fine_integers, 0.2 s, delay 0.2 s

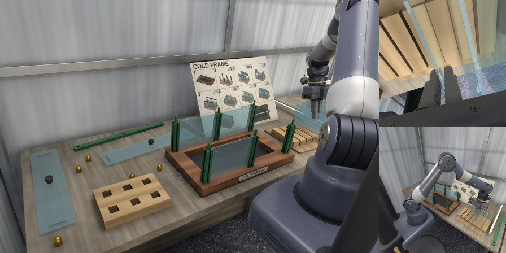R 356 -372 103, -29 2 -96, -7 -100 0, 9. Base. Camera -154 569 504, 74 -49 -46, -53 -85 6
35631,-37182,10297,-30914,1153,4599,867,0,0,0

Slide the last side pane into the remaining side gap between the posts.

35702,-37134,10735,-30916,1149,4595,24,2,14,-2
